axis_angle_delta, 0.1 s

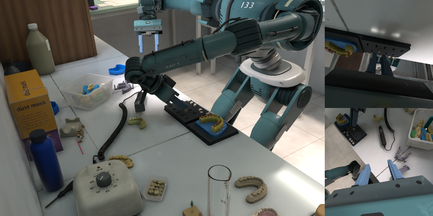R 396 -181 142, 32 54 -77, 86 -51 0, 50. L 451 128 51, -68 2 -74, -5 -100 1, 14. Base. Camera 895 838 515, -41 -77 -49, -87 50 -6

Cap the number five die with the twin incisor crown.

right position: 0.0 0.0 0.0
left position: 0.1 0.0 0.0; rotation: 0.12 0.16 0.98 2.3
